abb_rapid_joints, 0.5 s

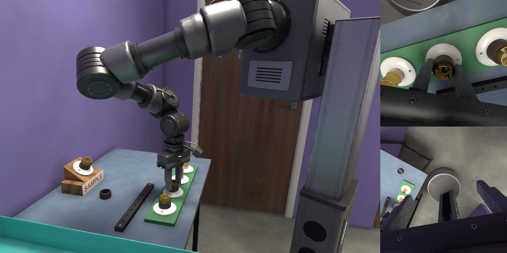R joints 150 25 -138 117 -52 40 -172, 453 -239 485, 0 0 -100, -26 -97 0, 110. L joints 66 43 -115 127 -65 -39 -8, 289 276 49, 0 0 -100, -5 100 0, 36. Torso joints 861. Camera -242 795 453, 65 -72 -26, -74 -68 4
T_ROB_R: MoveAbsJ [150.2,24.8,-137.8,116.9,-52.3,40.3,-172.3], vmax, fine, tool0;
T_ROB_R: g_MoveTo 110.0;
T_ROB_L: MoveAbsJ [65.9,42.8,-115.1,127.2,-65.4,-38.6,-7.6], vmax, fine, tool0;
T_ROB_L: g_MoveTo 35.9;
Set_torso [860.8];

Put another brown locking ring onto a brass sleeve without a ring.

T_ROB_L: MoveAbsJ [67.3,42.5,-117.5,127.3,-63.5,-38.8,-73.9], vmax, fine, tool0;
T_ROB_L: g_MoveTo 0.6;
